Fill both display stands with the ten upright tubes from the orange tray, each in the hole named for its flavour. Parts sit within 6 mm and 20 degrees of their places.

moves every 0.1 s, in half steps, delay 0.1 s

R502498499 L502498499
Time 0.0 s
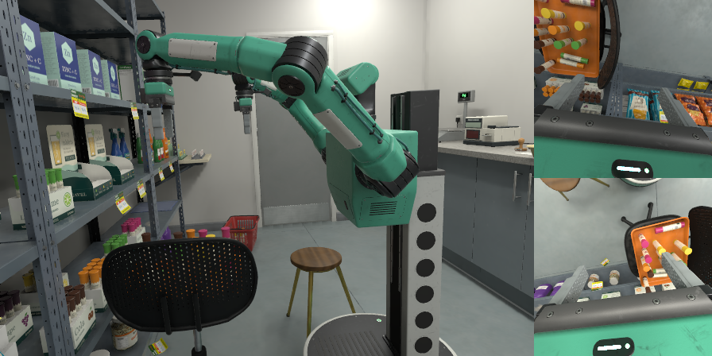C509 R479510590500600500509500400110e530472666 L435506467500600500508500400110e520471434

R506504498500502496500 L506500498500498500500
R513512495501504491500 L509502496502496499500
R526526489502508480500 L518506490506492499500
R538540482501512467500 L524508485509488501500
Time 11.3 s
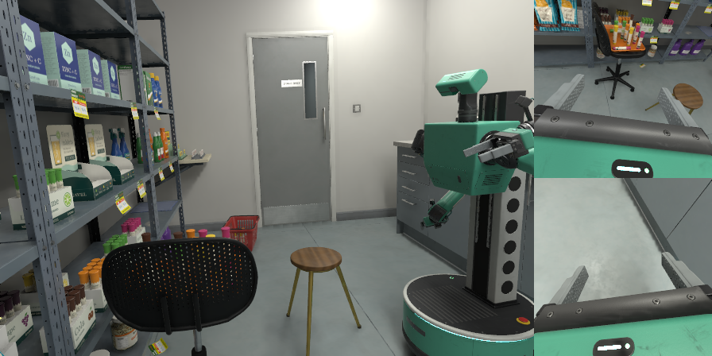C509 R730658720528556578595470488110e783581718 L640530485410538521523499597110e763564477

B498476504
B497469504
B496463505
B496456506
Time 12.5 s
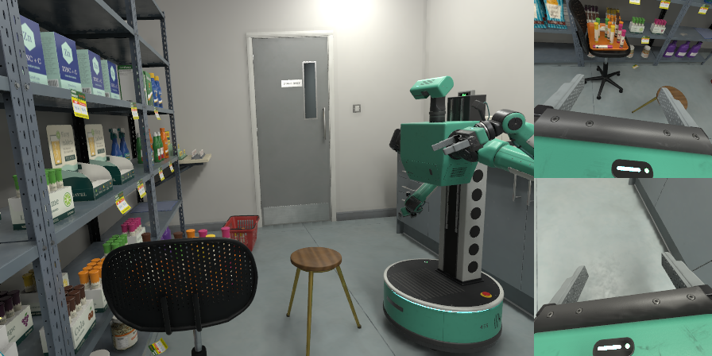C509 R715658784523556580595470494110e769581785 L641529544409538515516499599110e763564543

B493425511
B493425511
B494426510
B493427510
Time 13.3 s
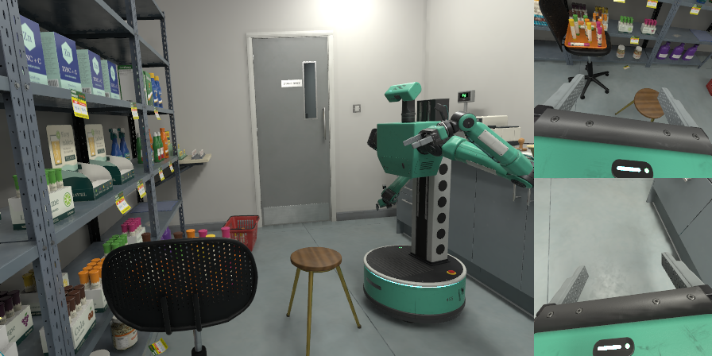C509 R698658840518556581595470499110e751581846 L638529596408538510511499599110e760564605

B494446508
B495451507
B496457506
B497463505
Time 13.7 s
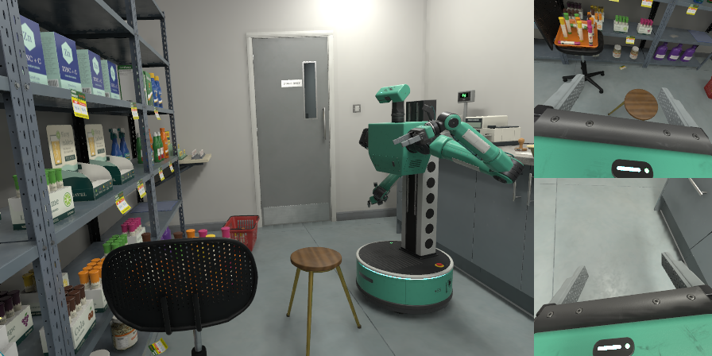C509 R691658861516556581595470501110e744581867 L636529616408538508508500600110e758564627

B497470504
B497477503
B498485502
B499492501
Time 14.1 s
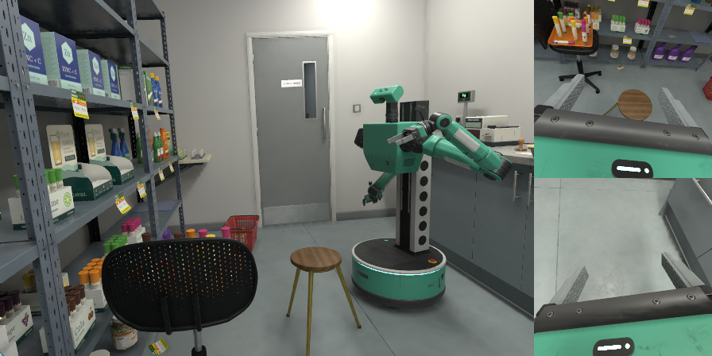C509 R687658872515556581595470502110e741581878 L635529627408538507507499600110e757564637

B501497501
B504496502
B507492503
B511487505
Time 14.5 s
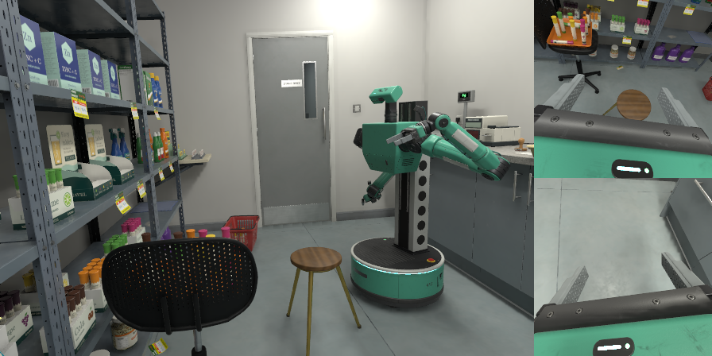C509 R685658873515556582595470503110e738581879 L634530627408538507507499600110e756564639

B514483507
B518480509
B521476510
B525472511
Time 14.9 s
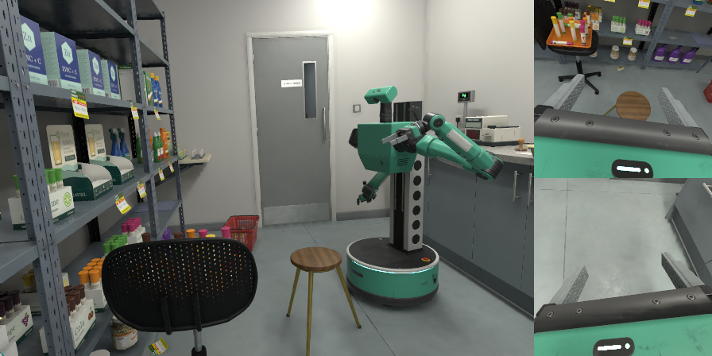C509 R675658878513556582595470505110e726581885 L629529631407538505505499600110e750564645

B528469513
B531465514
B534462516
B537459517
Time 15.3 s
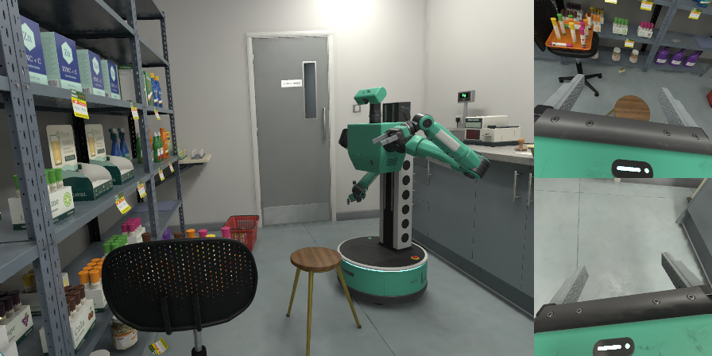C509 R655658885510556582595470509110e705581895 L619529637407538501501499600110e738564656

B540456518
B542453519
B543451520
B545449521
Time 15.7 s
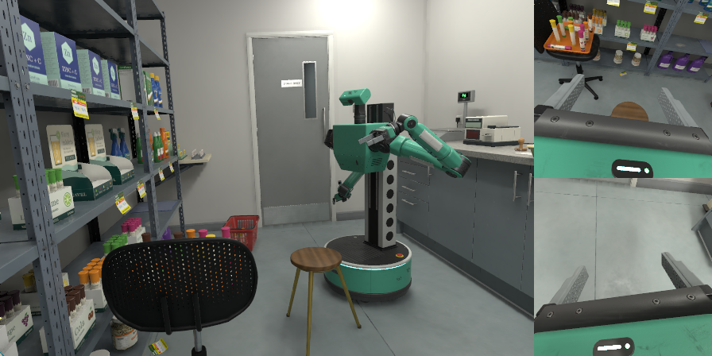C509 R627658894506556583594470514110e675581907 L604529644407538496495499600110e722564670

B547448522
B550446523
B551444523
B551443523
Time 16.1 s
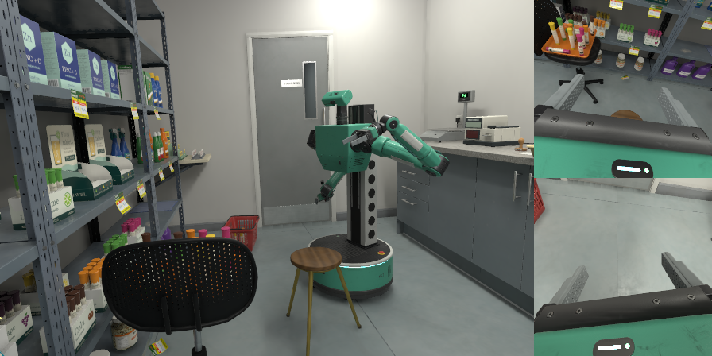C509 R593658902500556583593470520110e640581918 L587529651408538490489499599110e702564685

B551443523
B552443524
B552443524
B552443524
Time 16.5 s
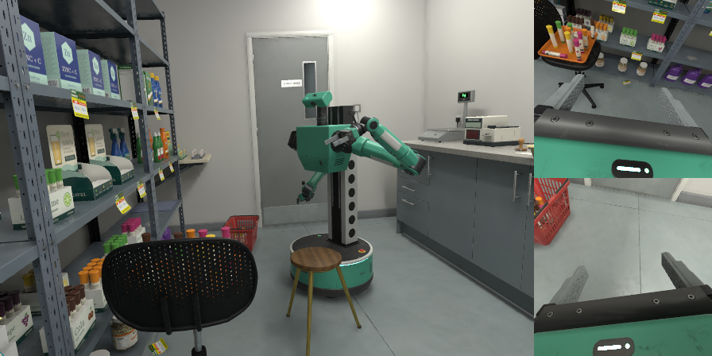C509 R556658908495556583592470526110e602581928 L567529658409538484482499598110e680564699

B552442524
B551443523
B550444523
B549446522
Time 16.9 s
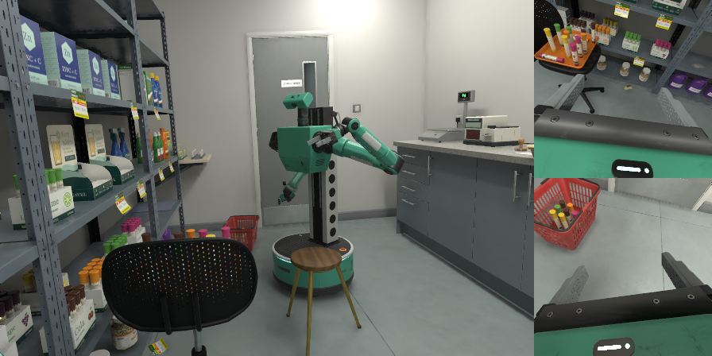C509 R519658912489556582590470532110e564581935 L547529663410538478476499597110e657564712

B547448522
B545450521
B543452520
B541454519
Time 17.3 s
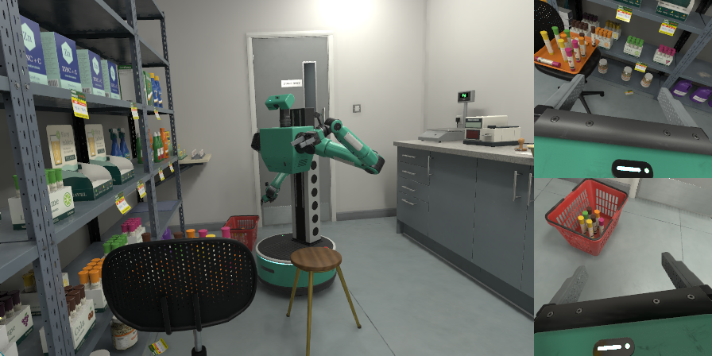C509 R486658914484556581588470538110e530581939 L529529666412538472469499595110e636564723

B539456518
B537459517
B534463515
B530466514
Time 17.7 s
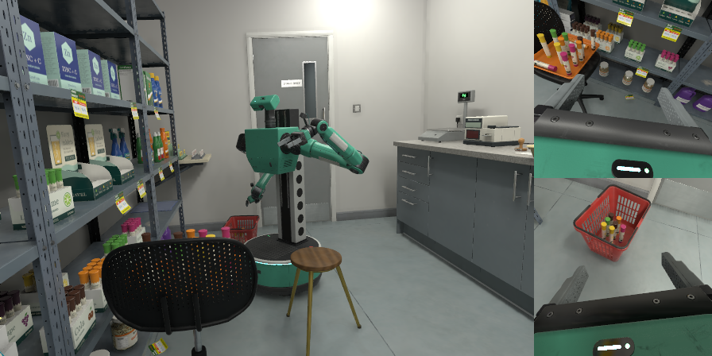C509 R457658913480556580586470542110e501581940 L513529668413538467465499594110e619564730

B527469513
B524473511
B521477510
B517481508
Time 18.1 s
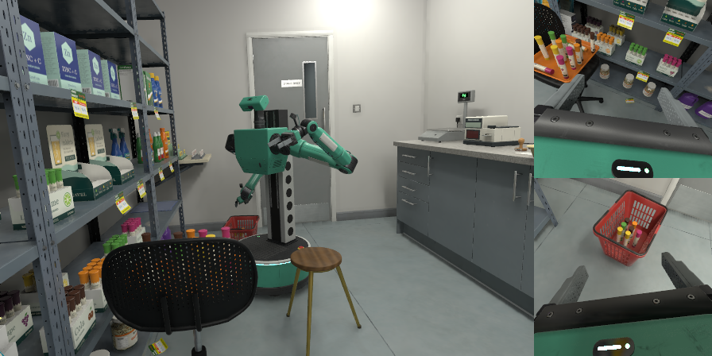C509 R436658912477556579584470546110e482581941 L502529669415538464461499592110e607564734

B514484506
B510488504
B506493503
B503497502
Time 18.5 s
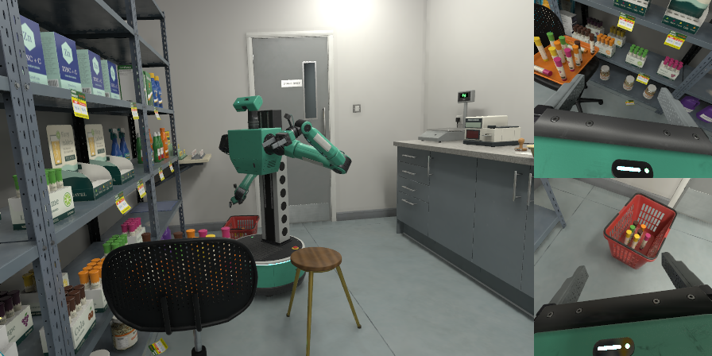C509 R429658911476556579583470547110e474581941 L497529670415538463460499592110e601564736

hold
hold
hold
hold
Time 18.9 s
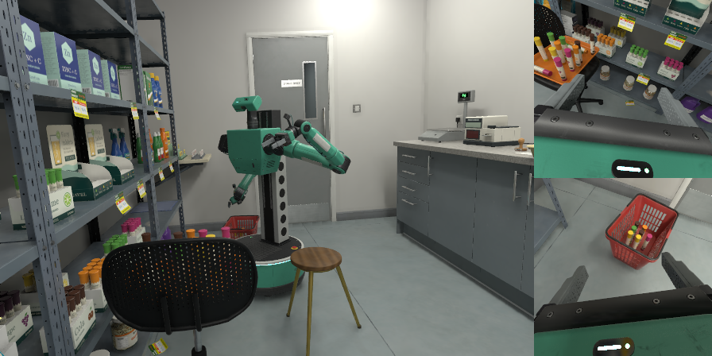C509 R428658911475556579583470547110e473581941 L498529670415538463460499591110e601564736

B502500500
B508500502
B518500504
B529500506
B540500507
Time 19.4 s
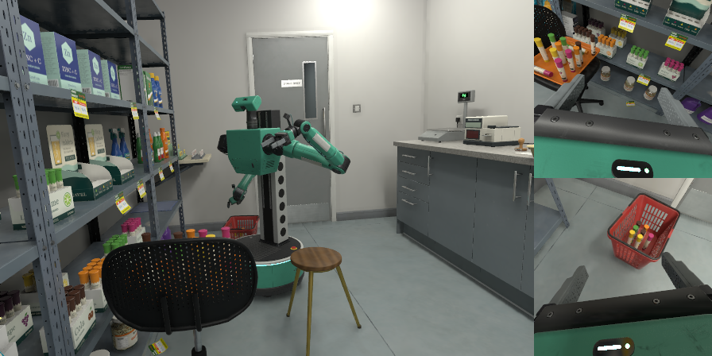C509 R425658907475556579583470548110e468581936 L496529667415537462459500591110e598564732

B548500509
B556500510
B561500512
B566501513
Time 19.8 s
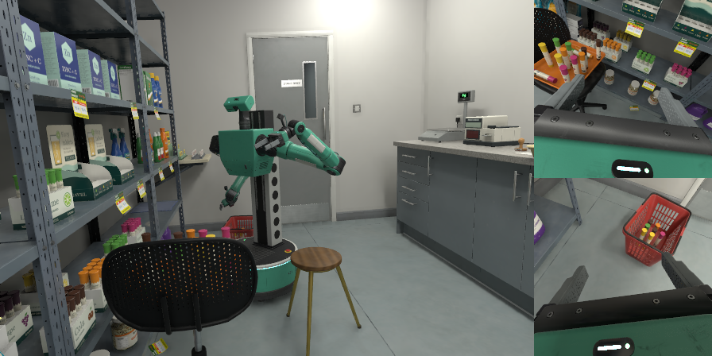C509 R409658890473556578581470550110e451581918 L487529651417538460456499590110e586564719

B569501513
B571500513
B571500514
B569501514
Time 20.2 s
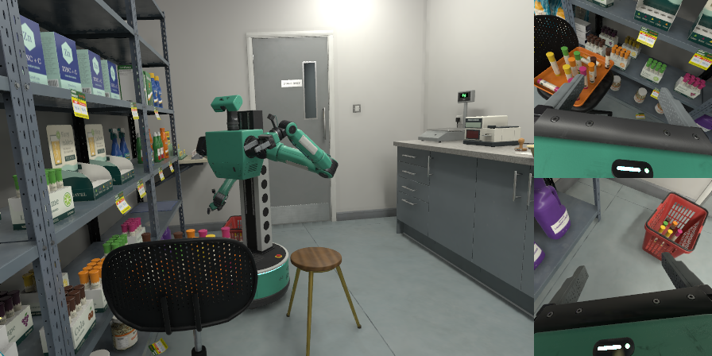C509 R389658865470556577579470553110e429581894 L475530629418538457453499588110e572564700

B566501512
B561500511
B555500510
B547500509
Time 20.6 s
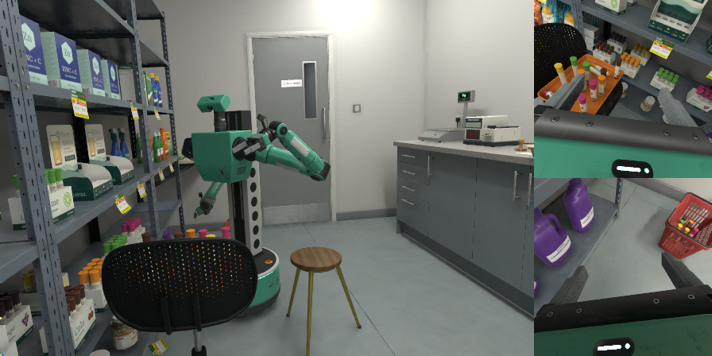C509 R370658840467556576577470556110e410581873 L465530608420538454450499587110e560564684

B538500507
B528500506
B518500504
hold
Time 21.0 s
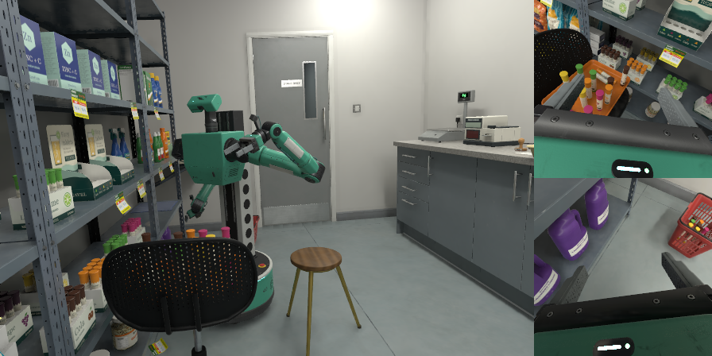C509 R361658827466556575576470557110e401581862 L460530596421538452448499586110e554564676

hold
hold
hold
hold
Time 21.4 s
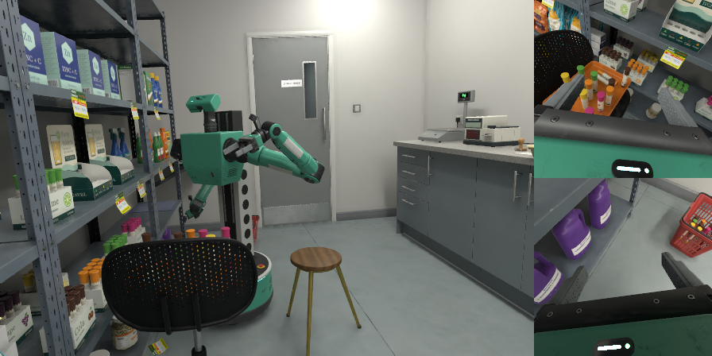C509 R360658827465556575576470557110e401581862 L460529596421538452448499585110e554564675

L495506493500502500460
L493512483500502500460
L488526468499504498460
L482540453501508497470
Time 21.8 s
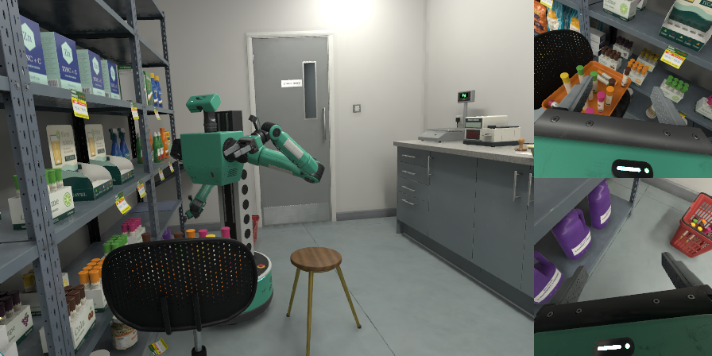C509 R360658826465556575576470557110e401581862 L459531594420538453449499586070e554563674

L476552439501510497500e495474472
L472560429500512496500
L471564427500516496500e493442459
L471568427500518496500e490418452
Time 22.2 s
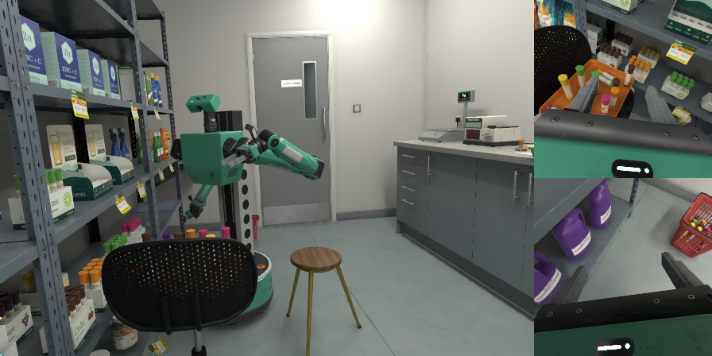C509 R360658826465556575576470557110e401581862 L455543580418540460456500590056e553554667

L469568428500518496500e483410444
L468570429500520496500e467416434
L466570430500520496500
Re498500501 L466570432500520496500e442438420
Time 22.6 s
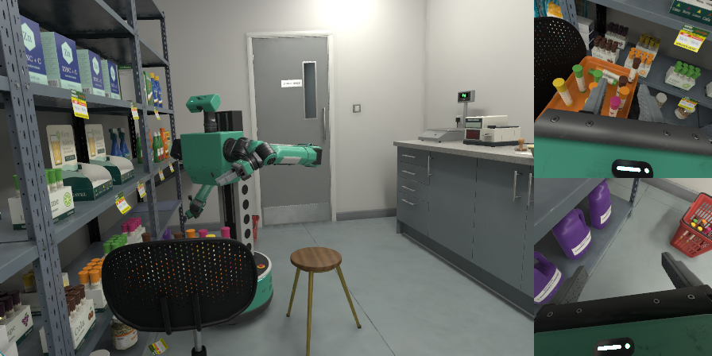C509 R360658826465556575576470557110e401581862 L449558565414543473470500595046e547536654

L465574434500518496500e433456420
L463580438500518496500e423478417
L461580440501514497500e419490422
L463576448501512497500e421504432
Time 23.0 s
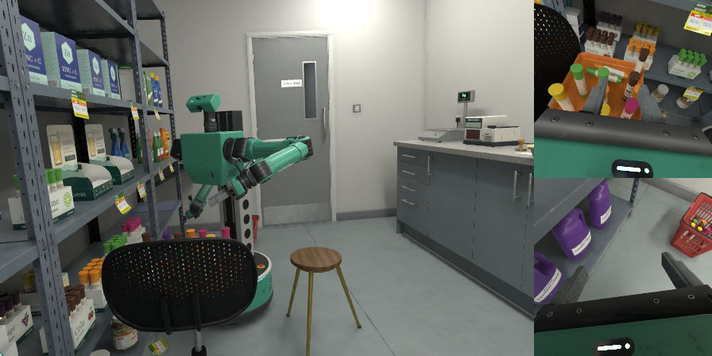C509 R360658826465556575576470557110e401581862 L442574551412546485483500598046e531530637

L467568458499510498500e429512446
L471556469499506498500e440514456
L481538480499502498500
L487524490
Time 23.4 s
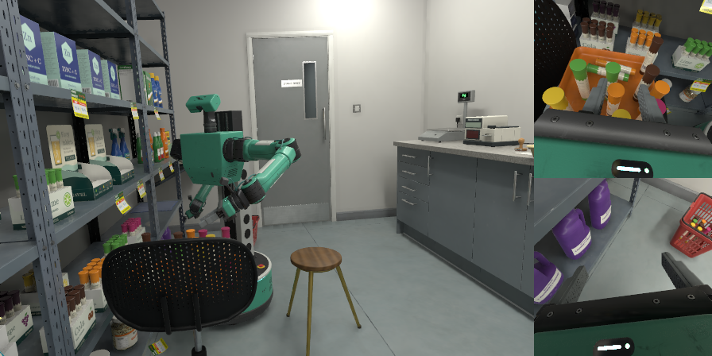C509 R360658826465556575576470557110e401581862 L435589542412547490489499599046e518533628

hold
L498500501
hold
hold
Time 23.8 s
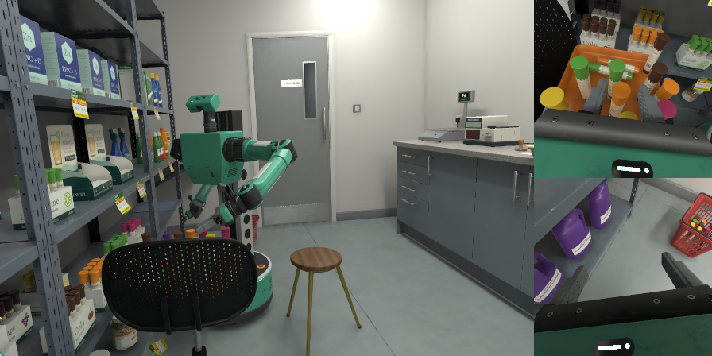C509 R360658826465556575576470557110e401581862 L434591541412547490489500599046e517533627

hold
hold
L502496504
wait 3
L496506502
L492516501
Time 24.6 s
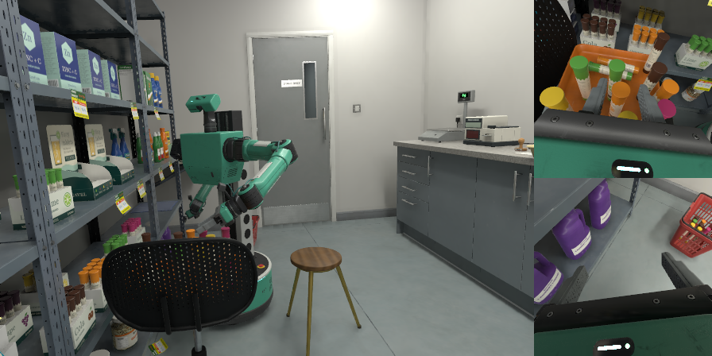C509 R360658826465556575576470557110e401581862 L435591542412547490489500599046e517534627

L486530502498502501500
L478538500
L476538499
L480530500
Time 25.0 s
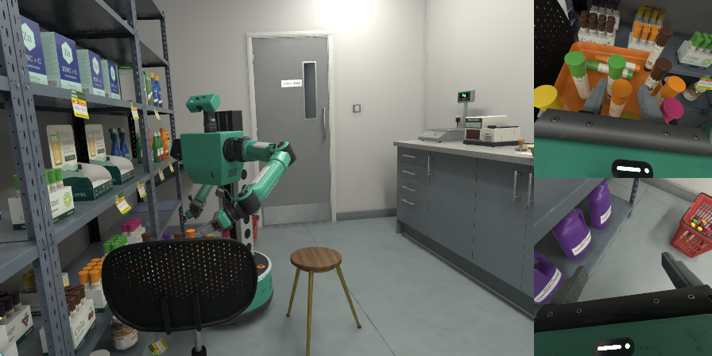C509 R360658826465556575576470557110e401581862 L431598541412547491490500599046e513537625

L486518502
L492510501
hold
hold
